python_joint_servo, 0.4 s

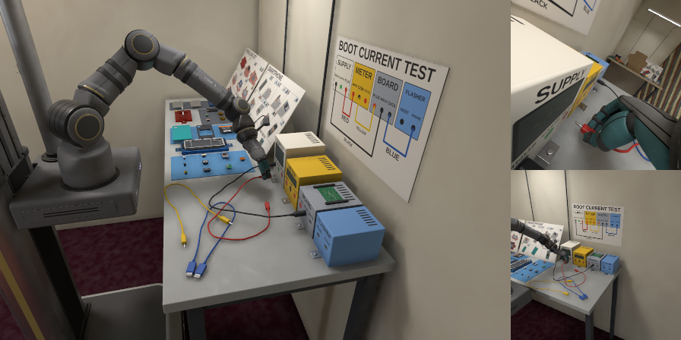R joints 137 -50 138 95 -19 42 126, 553 -37 49, 30 -9 -95, -5 -100 7, 7, tips 13 30 104, 17 50 105, 4 50 105. Torso joints 519. Base. Camera 307 -847 541, 22 84 -49, 97 -24 2
arm.servo_j([2.385, -0.877, 2.400, 1.652, -0.339, 0.739, 2.203])
arm.gripper.move(0.007)
arm.move_thumb(0.013, 0.030, 0.104)
arm.move_index(0.017, 0.050, 0.105)
arm.move_middle(0.004, 0.050, 0.105)
torso.move(0.519)
base.move(0.000, 0.000, 0.000)

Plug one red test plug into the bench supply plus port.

arm.servo_j([2.407, -0.888, 2.413, 1.616, -0.329, 0.763, 2.185])
arm.gripper.move(0.000)
arm.move_thumb(0.015, 0.045, 0.099)
arm.move_index(0.017, 0.040, 0.102)
arm.move_middle(0.004, 0.044, 0.103)
